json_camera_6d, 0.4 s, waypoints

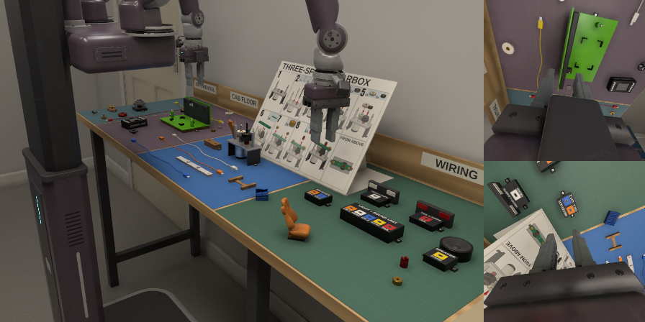R 189 -57 1023, -2 93 36, -94 11 -34, 29. L -172 -292 1613, 0 93 36, -82 21 -54, 35. Base. Camera 464, 1 -93 -36
{"right": {"position": [0.189, -0.057, 1.023], "rotation": [0.353, 0.341, -0.871, -0.936, 0.111, -0.335], "gripper": 0.029}, "left": {"position": [-0.172, -0.292, 1.613], "rotation": [0.577, 0.293, -0.763, -0.817, 0.205, -0.539], "gripper": 0.035}, "base": [0.000, 0.000, 0.000]}

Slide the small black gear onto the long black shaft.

{"right": {"position": [0.189, -0.058, 1.023], "rotation": [0.353, 0.341, -0.871, -0.935, 0.111, -0.335], "gripper": 0.029}, "left": {"position": [-0.231, -0.330, 1.739], "rotation": [0.577, 0.302, -0.759, -0.817, 0.206, -0.539], "gripper": 0.035}, "base": [0.000, 0.000, 0.000]}
